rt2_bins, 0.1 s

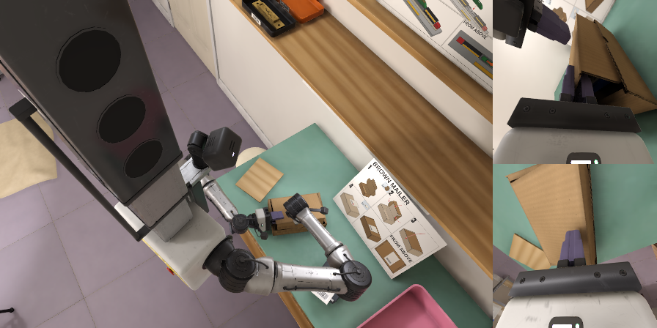R 426 -221 149, 26 -7 -96, -66 -74 -12, 0. L 376 -153 109, 81 -59 -4, -23 -25 -94, 7. Base. Camera -105 -428 1594, 34 33 -88, 67 -74 -2

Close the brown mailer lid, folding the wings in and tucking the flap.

0 129 129 123 128 128 128 255 128 128 128 128 128 128 255 128 128 128
